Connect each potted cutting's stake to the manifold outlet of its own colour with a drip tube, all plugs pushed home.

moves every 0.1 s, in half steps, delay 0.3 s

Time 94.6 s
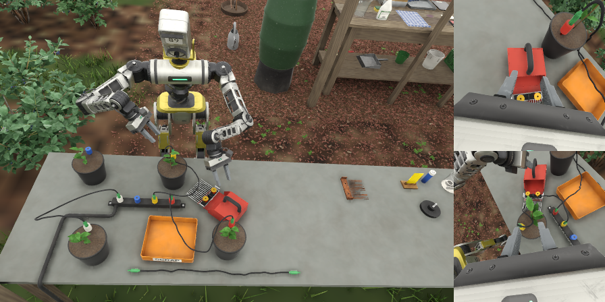C550 R451741470560578484470504405036e366738513 L527779439535579450422494437048e549761523

R524478503 L516516474504482499500
R514488502502498502500 L508510483502490500500
R506496501
hold
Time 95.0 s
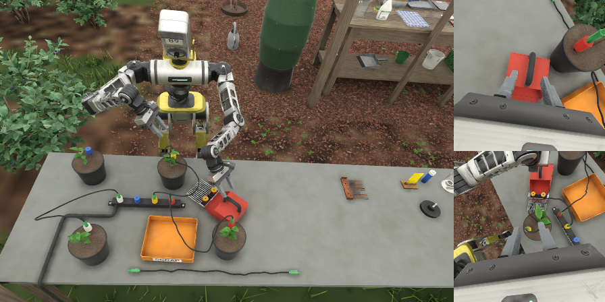C550 R458734472555583490474506404036e376731507 L532784431545582465439500421048e536755516

hold
hold
L502510496
L507522493
L511536491
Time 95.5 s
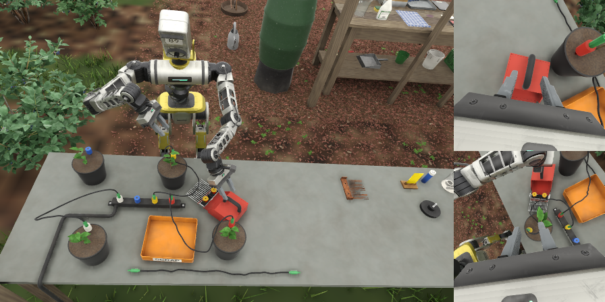C550 R460733472555583491474506404036e379730506 L533785429546582466441500419048e532753514

L516546488
L516544488
L511534489
L507524493
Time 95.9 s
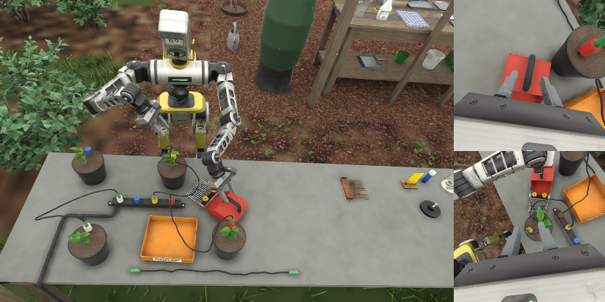C550 R459733472555583491474506404036e379730506 L534789428546582466441500419048e532753514

L504514497
L502506498
hold
hold
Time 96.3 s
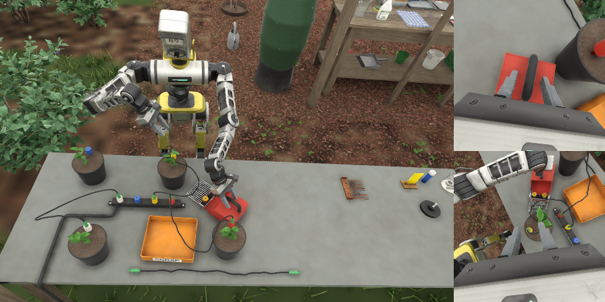C550 R459733472555583491474506404036e379730506 L537797426546582466441500419048e529754514

L500498500500502500460
L500498500500500500460
L502500500500500500460
L500500500500500500483
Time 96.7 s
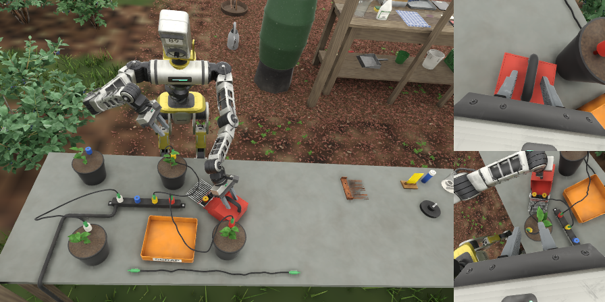C550 R459733472555583491474506404036e379730506 L537798425546582466441500419048e529754514

hold
hold
L504500501500504500500
L506498503500510500500
L510496503500520500500
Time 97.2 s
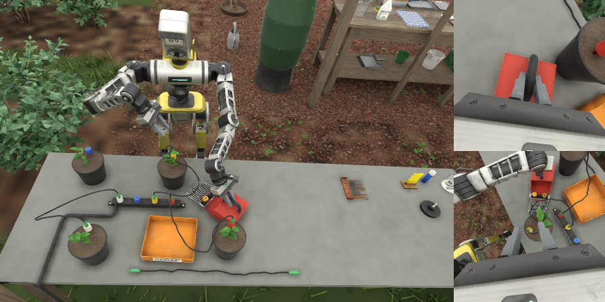C550 R459733472555583491474506404036e379730506 L537798425546582466441500420017e529754514

L513494506500528500500
L515494508500532498500e559518524
L515494508500536500500
L517496508502536500500
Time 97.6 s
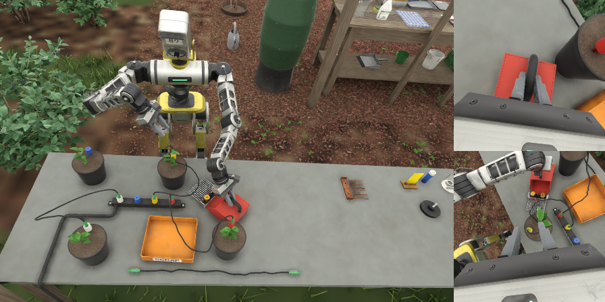C550 R459733472555583491474506404036e379730506 L539798426543582462434500425017e534757516

L517496508502536500500
L515494510500536500500
L517496512502536500500
L517496510502536500500
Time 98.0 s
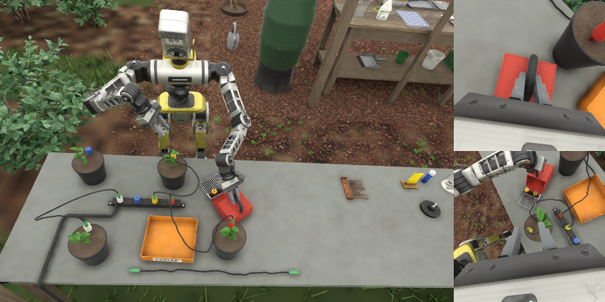C550 R460733472555583491474506404036e379730506 L542798427534582453418500442017e547762522

L517498510502536502500
L515496512502534502500
L513498512502530500500
L509500507502520500500
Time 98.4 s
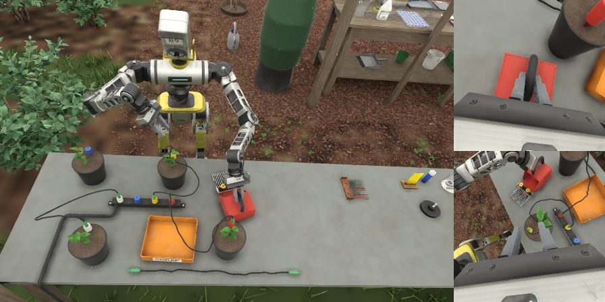C550 R460733472555583491474506404036e378730506 L546797429517581445404501471017e557764528

L505504505502512498527
L502502502500506498500
hold
L500504500502500500500
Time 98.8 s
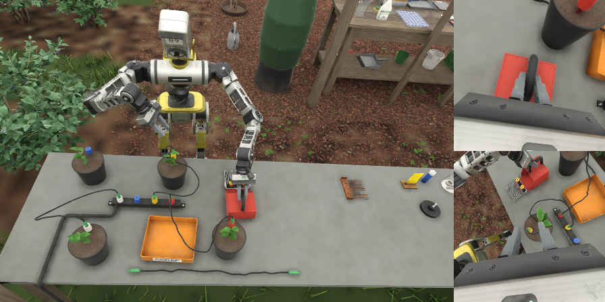C550 R460733472555583491474506404036e379730506 L549798431504582442400500493017e562764533

L500502500
L499492504
L501480508
L500462514
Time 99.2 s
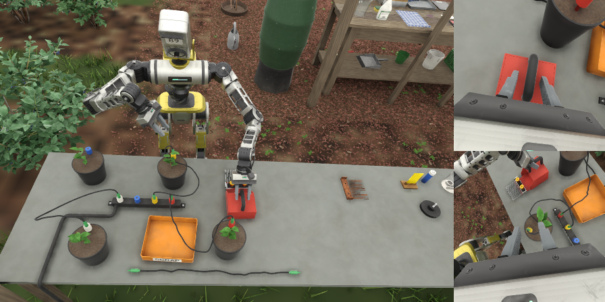C550 R459733472555583491474506404036e378730506 L549798432503582442400500496044e563764533

L500450518
L499444520
L499446520e520478505
L500458514
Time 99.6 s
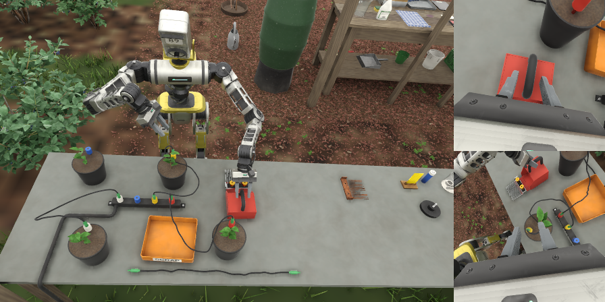C550 R459733472555583491474506404036e378730506 L549793433503582443400501496044e564763534

L501474508
L499488504
hold
hold
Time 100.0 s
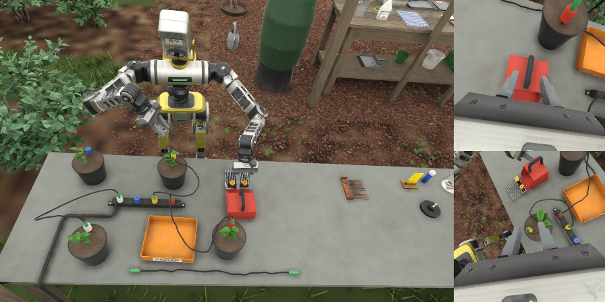C550 R459733472555583491474506404036e379730506 L549782437503582443400501496044e568759535

hold
R502492502 L501496506500502500492
R503486504498502500500 L502490514502502502500
R511476509494502497500 L506482535507504505500
R522470517492502497500 L509476556513508508500
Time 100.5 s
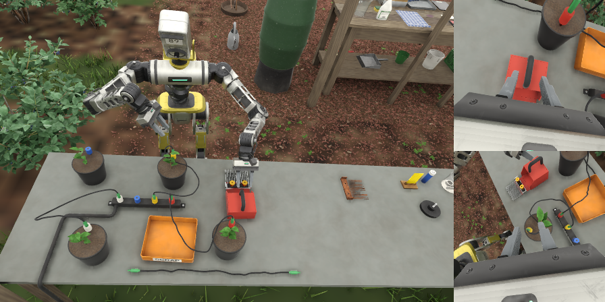C550 R459733472555583491474506404036e379730506 L549781438503582443400501496044e568758535

R537476523490504497500 L514474578517512510500
R551486525491504495500 L518478595519512511500
R561498528491504495500 L523484606519512511500
R567508529492504497500 L524490608519512509500
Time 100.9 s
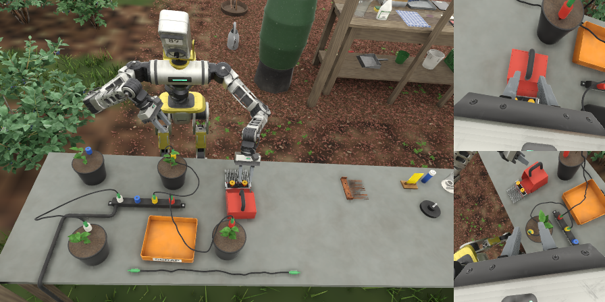C550 R462728474556582487473503404036e380727505 L550777445498585447400497499036e572757538

R567516527492502497500 L527496606515510508500
R563518524494502497500e534496490 L526498598513508508500
R548516518496502498500e525498493 L519500573511506506500
R531512512e515502496 L512500546508504503500
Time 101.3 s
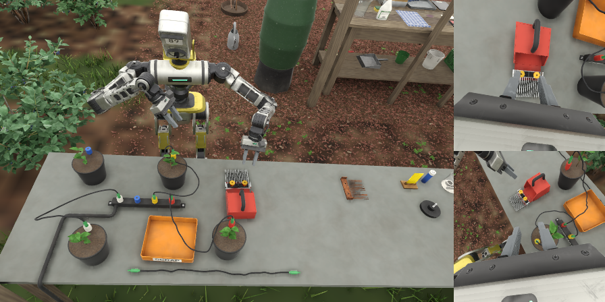C550 R475727480558579479470497405036e386726503 L555773468488591459401490507036e582755551

R514508504 L505502523
hold
hold
hold
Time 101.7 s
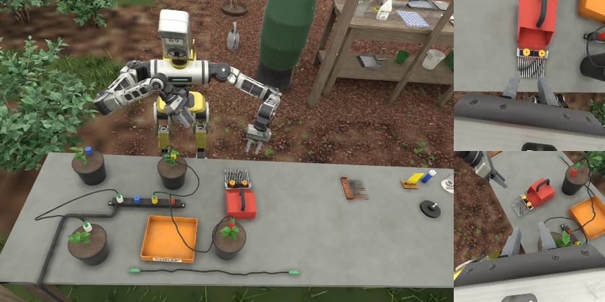C550 R486731484559577476469494405036e392726501 L559773484482593467402485511036e589751565

L500500500
hold
B500500504
B500500512
B500500520
R502500502 B500500528
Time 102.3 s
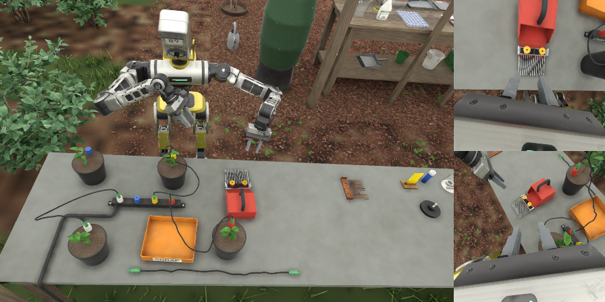C550 R486731484559577476469495405036e392726501 L559773485482593467402485511036e589751566

B500500536
R502500500 L502500502 B500500544
R502500500 B500500551
B500500557
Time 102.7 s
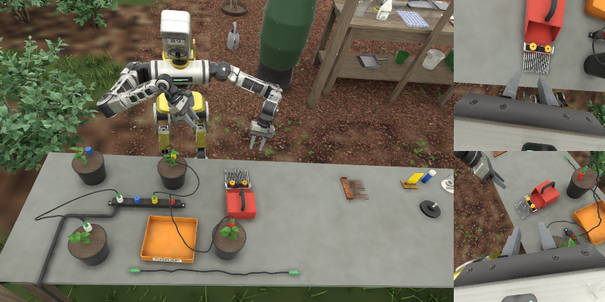C550 R492731486560577480474495404036e398726497 L565773491484593466401485505036e591751573

B500500563
B500500568
B500500572
L502500502 B500500575
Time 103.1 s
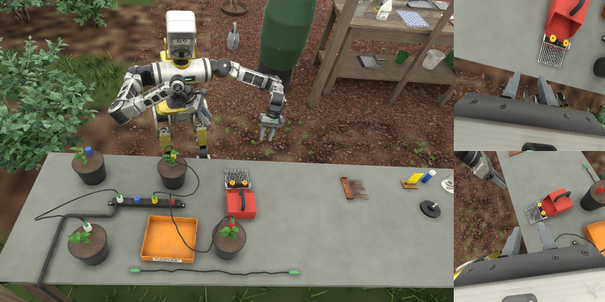C550 R508731491562577489489495401036e413726489 L580773508489593464402485490036e592751593

B500500577
R502500502 B500500579
B500500581
B500500581
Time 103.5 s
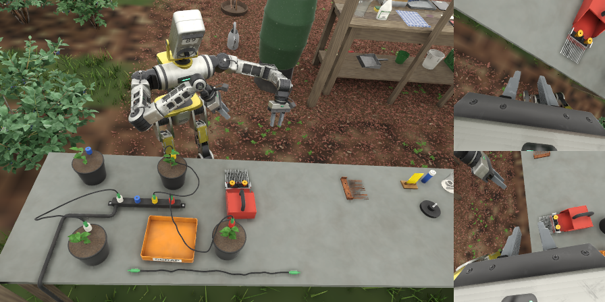C550 R529731504563577503511495401036e437726480 L595773536497593463406485469036e589751622

B500500580
B500500578
B500500575
R500500500500500498500 B500500572
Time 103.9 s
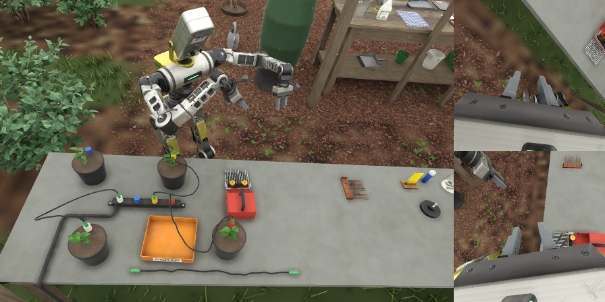C550 R549731523560577519536495407036e466726477 L605773570507593463417485447036e577751652

B500500568
R498500498 B500500563
L500500498 B500500557
B500500550
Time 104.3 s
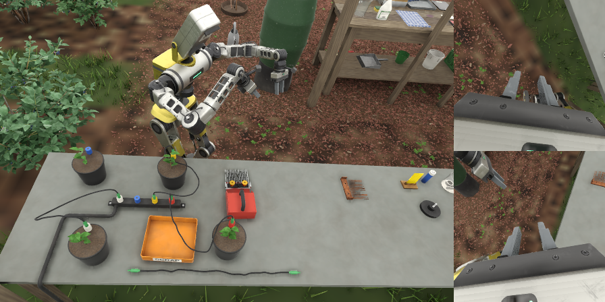C550 R563731545555577532556494418036e492726481 L606773604515593466432485429036e560751677

B500500543
B500500537
L500500498 B500500529
R500498498 B500500521
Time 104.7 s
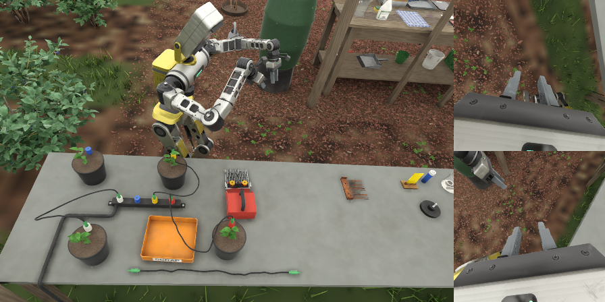C550 R569731564548577542570494429036e511726488 L602773629521593469445485418036e543751693

B500500512
R500500498 L500500498
B506500500
B514500500
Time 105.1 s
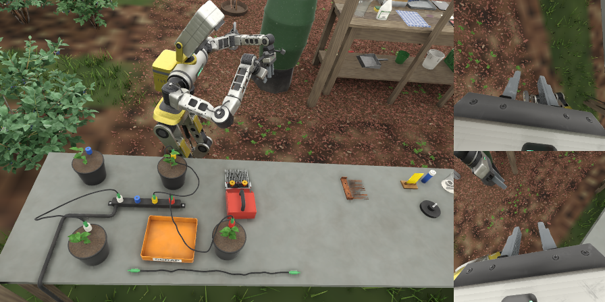C550 R571731574544577546576494436036e521726493 L598773642524593471453485413036e534751700

B524500501
B533500501
B541500500
B548500500
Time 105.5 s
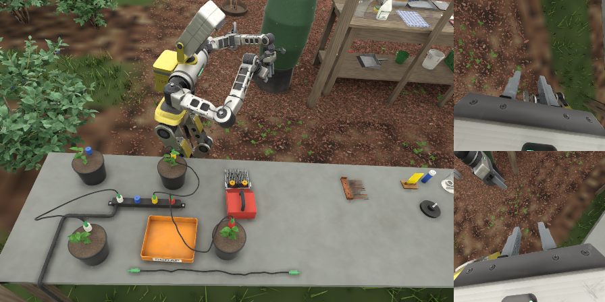C550 R574731574544577546577494436036e524726492 L600772642524593471454485412036e536751699

B554500501
B560500501
B564500501
B566500501
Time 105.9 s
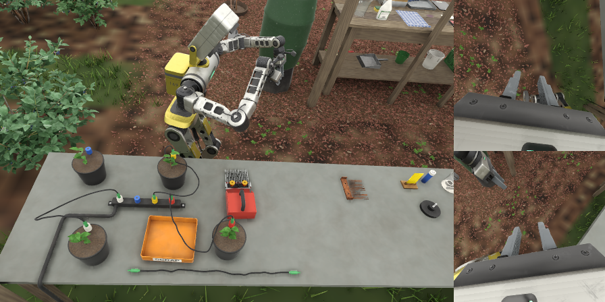C550 R591731569544577546577494436036e541726488 L617773638524593471454485412036e552751695

B567500501
B567500500
B566500500
B564500501
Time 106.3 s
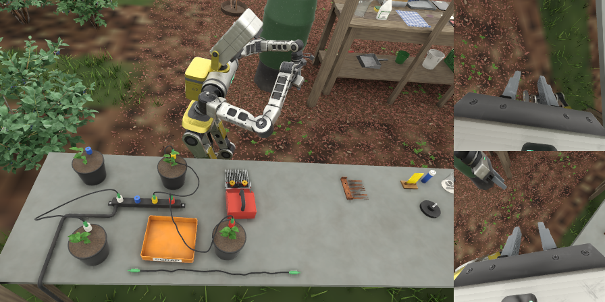C550 R618731562544577547577494437036e568726481 L644773631524593472455485412036e579751688

B560500501
B554500501
B548500500
B541500500
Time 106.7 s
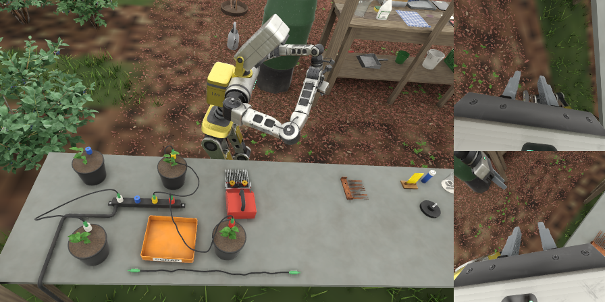C550 R647731555544577547577494437036e597726473 L672773623524593472455485412036e607751680

B534500500
B525500501
B516500501
hold
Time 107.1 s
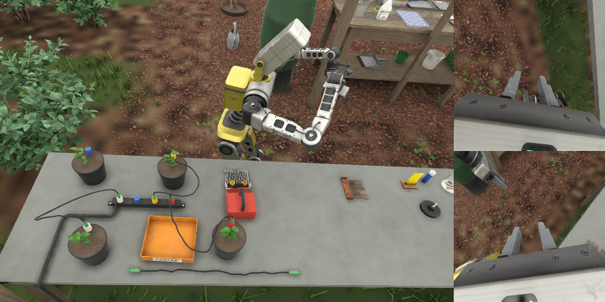C550 R668731549544577547577494437036e618726467 L693773618524593472455485412036e628751674

B501500497
B499500493
B500500489
B500500484
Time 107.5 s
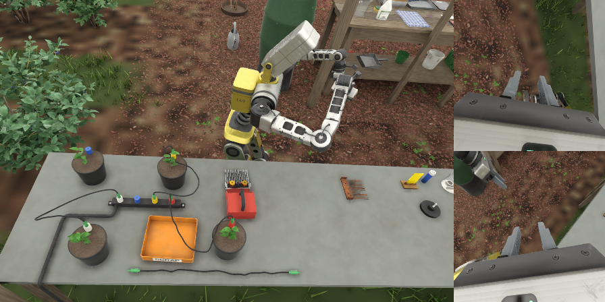C550 R676731547543577547578494437036e626726465 L701773616524593472455485412036e636751673

B500500479
R498500498 L500500498 B500500475
B501500470
R500500498 B501500465
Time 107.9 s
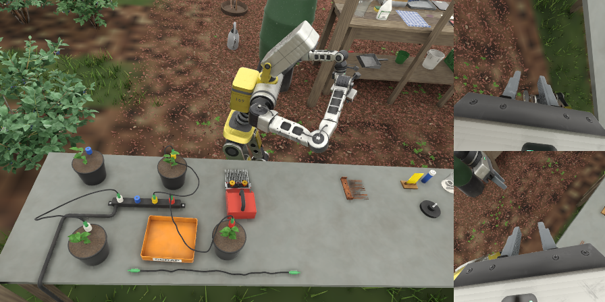C550 R675731544545577545575494435036e622726464 L702773612523593471452485414036e639751670

B500500461
B500500457
B500500453
L500500498 B500500449
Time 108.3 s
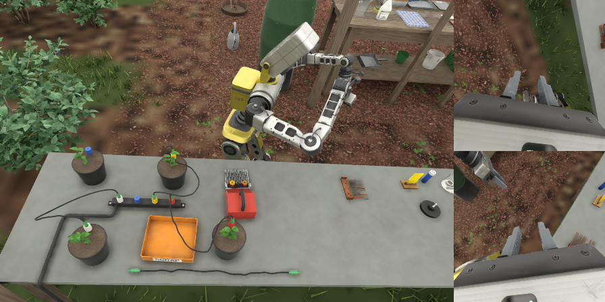C550 R672731534549577541569494428036e613726459 L706773599520593469444485418036e649751663

B500500445
B500500441
B500500438
B500500435
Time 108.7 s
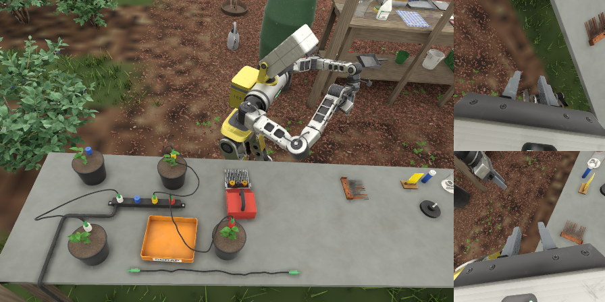C550 R668731521554577535560494420036e597726453 L709773581516593467435485426036e662751650

B500500432
B500500429
B500500426
R498500498 L500500498 B500500424
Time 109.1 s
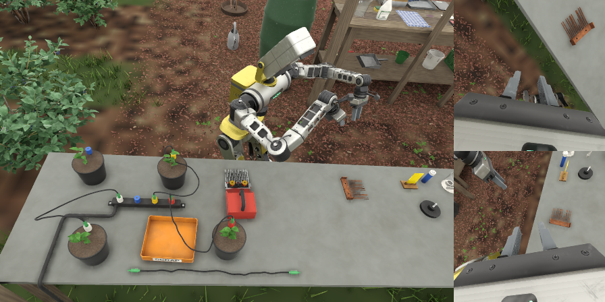C550 R657731500560577523542494409036e576726449 L710773551509593464421485441036e677751630

B500500422
R500500500 B500500420
B500500419
B500500418
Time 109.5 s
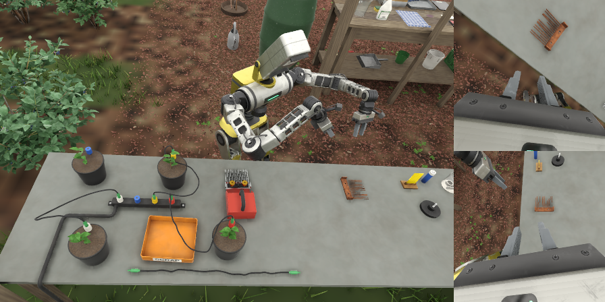C550 R640731482563577508520494402036e549726450 L703773518501593463409485461036e689751603

B500500416
B500500415
B500500415
B500500416
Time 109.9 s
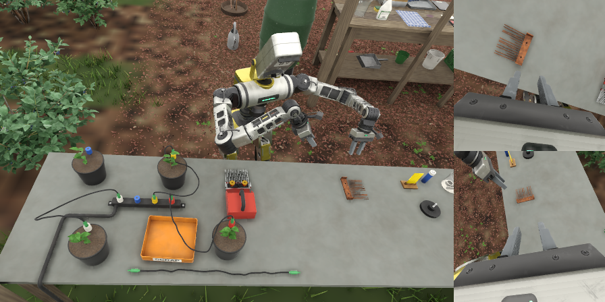C550 R617731466564577492495494400036e522726458 L687773486491593464402485485036e695751571

B500500416
B500500415
B500500416
B500500417
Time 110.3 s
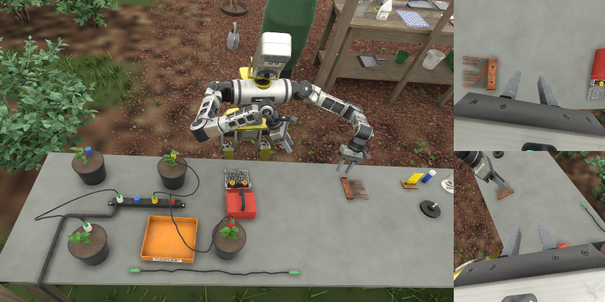C550 R590731456559577476469494405036e495726473 L663773457482593467402485511036e693751537

B500500418
B500500420
B500500422
B500500423
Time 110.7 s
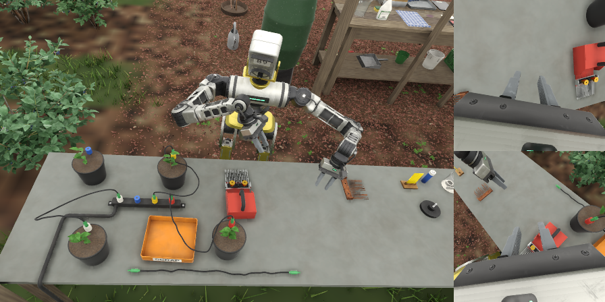C550 R564731454552577463448494415036e474726495 L636773438475593472407485533036e681751506

B500500425
B500500428
B500500431
B500500434
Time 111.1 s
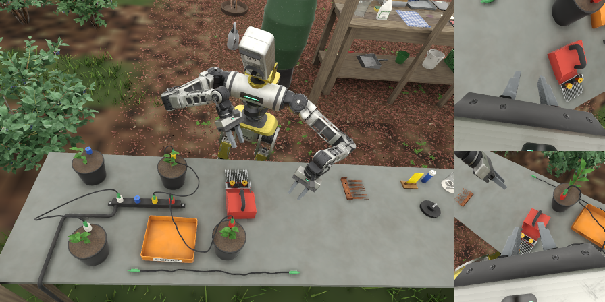C550 R534731458540577450427494432036e460726519 L599773423469593480419485557036e664751479

B500500437
B500500440
L502500500 B500500444
B500500448
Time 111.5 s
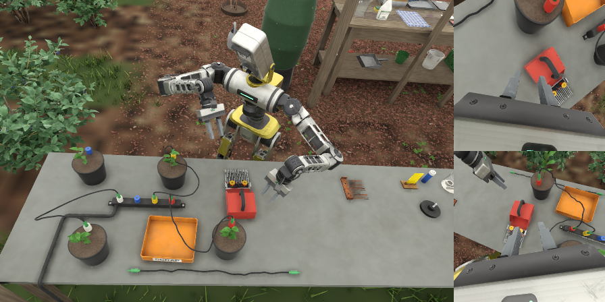C550 R512731468529577443414494449036e453726543 L568773420465593487433485573036e643751460

B500500451
B500500455
B500500460
B500500464
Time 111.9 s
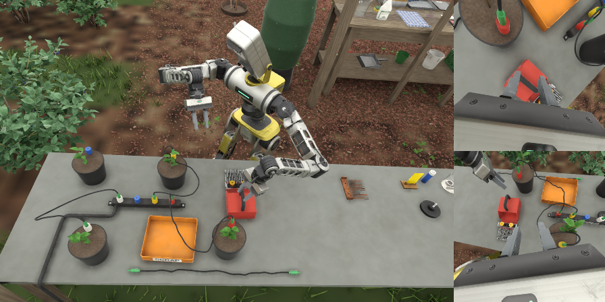C550 R496731479518577439406494465036e451726563 L542773422463593494447485584036e624751449

R502500498 B500500468
L502500500 B500500473
B500500478
B500500482
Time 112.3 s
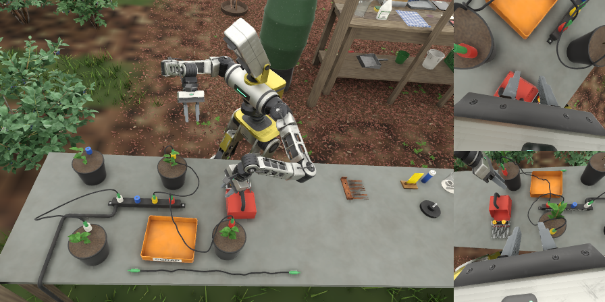C550 R486731488510577437403494478036e452726578 L524773426463593498458485590036e609751442

B500500487
B500500492
L502500498
hold
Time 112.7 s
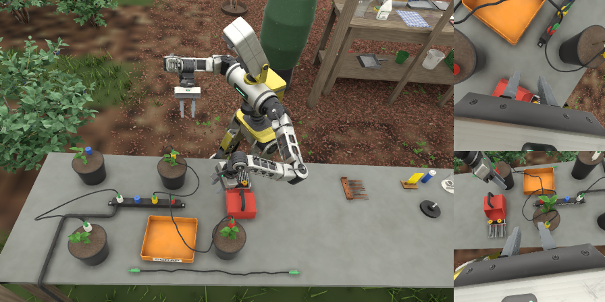C550 R481731494505577436401494485036e454726586 L515773429463593501465485592036e600751439

hold
hold
L513502490499504496500
L530504474499506492500
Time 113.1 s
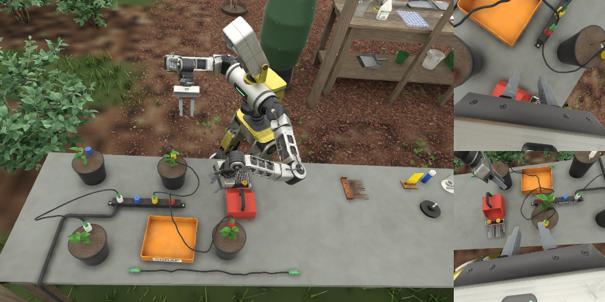C550 R480731495505577436401494486036e454726587 L513773430463593502466485593036e599751439

L550506454498512488500
L569510438494518481500
L580512430493520477500
L584514426493520475500
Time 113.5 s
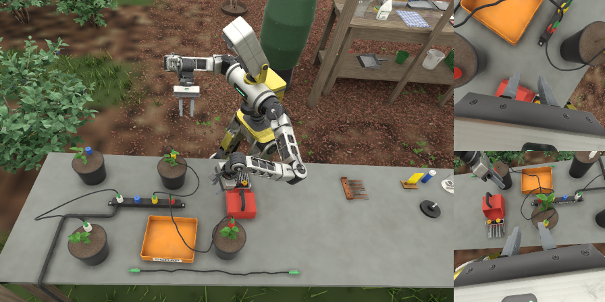C550 R480731495505577436401494486036e454726587 L516773427466594502468486594036e600750439

L588518427493520475500
L588520427493522473500
L588522429493524473500
L588524429493524473500
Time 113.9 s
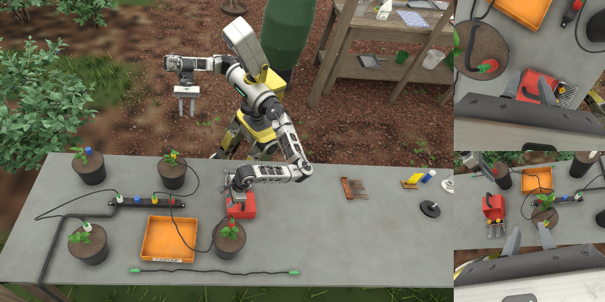C550 R480731495505577436401494486036e454726587 L533776412481598502481495598036e605746439

L588526429493522473500
L588528431491522473500
L588532431492524471500
L588536431492526471500
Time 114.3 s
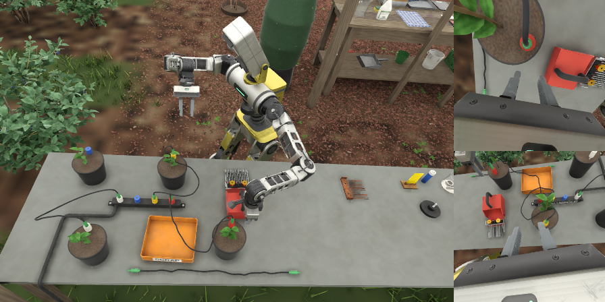C550 R480731495505577436401494486036e454726587 L553781396501600499498501600036e607744440

L585538434492526471500
L585540436492526471500
L583544438492526471500
L580546442492526471500
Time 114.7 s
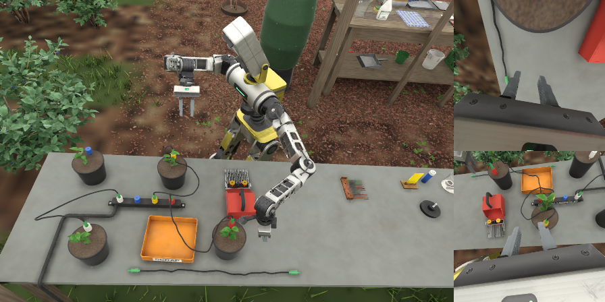C550 R480731495505577436401494486036e454726587 L570787383519598493514504599036e607744440

L576546445491524473500
L571544451491522475500
L558538459493520479500
L542532469494516483500
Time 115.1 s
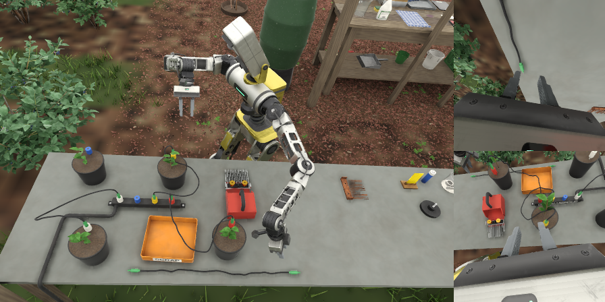C550 R480731495505577436401494486036e454726587 L591797368540590481536503593036e607746440

L527522479495512489500
L516514488497506494500
L507506495498502498500
hold
